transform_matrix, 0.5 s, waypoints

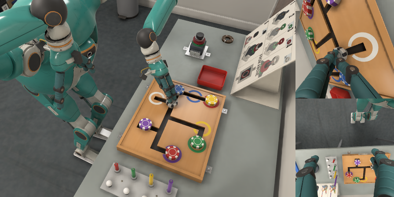R 325 -296 243, 0 0 -100, 0 100 0, 126, tips 0 -75 146, 12 74 147, -12 74 147. L 532 -55 22, 50 -29 -81, -70 41 -58, 0, tips 0 -25 139, 12 -25 157, -12 -24 157. Camera 688 -643 764, -23 57 -79, 92 38 0
right matrix: -1.000 0.001 0.002 0.325 0.001 1.000 0.001 -0.296 -0.002 0.001 -1.000 0.243; gripper: 0.126; thumb: 0.000 -0.075 0.146; index: 0.012 0.074 0.147; middle: -0.012 0.074 0.147
left matrix: -0.505 -0.700 0.505 0.532 -0.863 0.411 -0.293 -0.055 -0.002 -0.584 -0.812 0.022; gripper: 0.000; thumb: 0.000 -0.025 0.139; index: 0.012 -0.025 0.157; middle: -0.012 -0.024 0.157

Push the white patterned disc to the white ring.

right matrix: -1.000 0.001 0.001 0.325 0.001 1.000 0.000 -0.296 -0.001 0.000 -1.000 0.243
left matrix: -0.504 -0.705 0.498 0.477 -0.863 0.415 -0.287 -0.055 -0.004 -0.575 -0.818 0.019; thumb: 0.000 -0.033 0.132; index: 0.012 -0.021 0.157; middle: -0.012 -0.013 0.156
